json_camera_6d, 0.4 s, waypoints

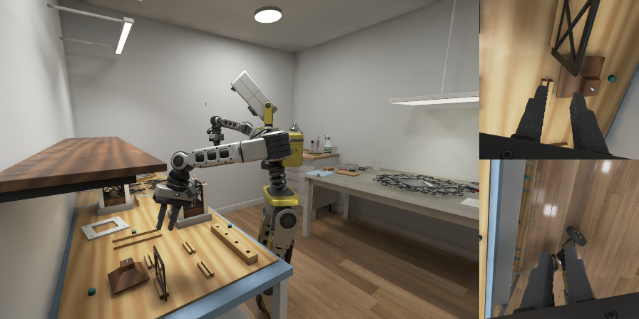R -155 -55 1493, 1 99 17, 51 -15 85, 14. L -233 207 680, -27 96 -2, -79 -24 -56, 26. Base. Camera 486, -1 -99 -17
{"right": {"position": [-0.155, -0.055, 1.493], "rotation": [-0.860, -0.075, 0.504, 0.510, -0.148, 0.848], "gripper": 0.014}, "left": {"position": [-0.233, 0.207, 0.680], "rotation": [0.548, 0.136, -0.826, -0.791, -0.237, -0.564], "gripper": 0.026}, "base": [0.000, 0.000, 0.000]}

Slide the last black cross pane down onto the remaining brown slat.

{"right": {"position": [-0.155, -0.055, 1.493], "rotation": [-0.860, -0.075, 0.504, 0.509, -0.148, 0.848], "gripper": 0.014}, "left": {"position": [-0.238, 0.245, 0.636], "rotation": [0.547, 0.134, -0.827, -0.784, -0.265, -0.561], "gripper": 0.026}, "base": [0.000, 0.000, 0.000]}
